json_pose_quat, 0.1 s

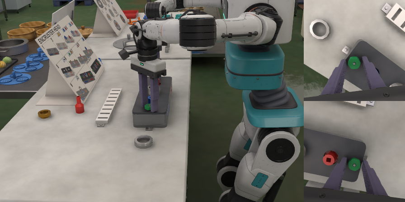R 403 -73 74, 0 0 -100, 8 -100 0, 40. L 403 226 74, 1 0 -100, 70 -71 0, 41. Base. Camera 249 1441 633, 11 -91 -41, -99 -10 -4
{"right": {"position": [0.403, -0.073, 0.074], "rotation": [0.000, 0.999, 0.041, -0.002], "gripper": 0.040}, "left": {"position": [0.403, 0.226, 0.074], "rotation": [0.000, 0.926, 0.378, 0.005], "gripper": 0.041}, "base": [0.000, 0.000, 0.000]}

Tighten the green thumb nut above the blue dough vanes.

{"right": {"position": [0.404, -0.073, 0.074], "rotation": [0.001, 0.960, 0.280, -0.002]}, "left": {"rotation": [0.002, 0.808, 0.589, 0.001]}}
